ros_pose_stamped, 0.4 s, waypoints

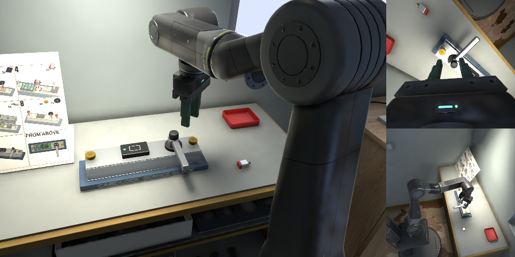R 542 38 177, -1 -1 -100, -72 70 0, 42. Base. Camera -51 255 587, 76 -29 -58, -31 -95 7
pose: {position: {x: 0.5416, y: 0.0378, z: 0.1770}, orientation: {x: 0.389, y: -0.921, z: 0.000, w: 0.006}}
gripper: {position: 0.0419}
base: {forward: 0.0000, left: 0.0000, turn_left: 0.000}

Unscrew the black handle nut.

pose: {position: {x: 0.5643, y: 0.0666, z: 0.1718}, orientation: {x: 0.259, y: -0.966, z: -0.001, w: 0.002}}
base: {forward: 0.0000, left: 0.0002, turn_left: 0.000}
